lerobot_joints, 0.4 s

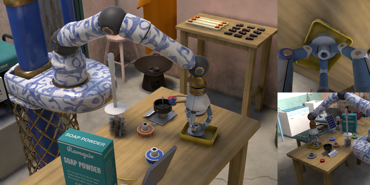R joints 14 58 37 81 -38 54 -65, 605 83 873, 0 1 -100, -13 99 1, 32, tips 0 -25 146, 21 12 146, -20 12 147. Torso joints 574. Base. Camera 1116 -973 1715, -51 70 -51, 82 57 -5
{"j1.pos": 14.3, "j2.pos": 57.8, "j3.pos": 37.2, "j4.pos": 80.8, "j5.pos": -38.3, "j6.pos": 54.2, "j7.pos": -64.7, "grip.pos": 23, "thumb_x.pos": 0.0, "thumb_y.pos": -24.6, "thumb_z.pos": 146.1, "index_x.pos": 21.0, "index_y.pos": 12.1, "index_z.pos": 145.9, "middle_x.pos": -20.1, "middle_y.pos": 11.6, "middle_z.pos": 146.7, "t1.pos": 573.8, "forward.pos": 0.0, "left.pos": 0.0, "turn_left.pos": 0.0}

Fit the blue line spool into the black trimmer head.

{"j1.pos": 15.0, "j2.pos": 55.4, "j3.pos": 38.3, "j4.pos": 80.9, "j5.pos": -37.0, "j6.pos": 56.3, "j7.pos": -65.6, "grip.pos": 38, "thumb_x.pos": 0.0, "thumb_y.pos": -36.1, "thumb_z.pos": 147.1, "index_x.pos": 30.9, "index_y.pos": 18.1, "index_z.pos": 146.7, "middle_x.pos": -31.6, "middle_y.pos": 18.1, "middle_z.pos": 146.8, "t1.pos": 573.9, "forward.pos": 0.0, "left.pos": 0.0, "turn_left.pos": 0.0}
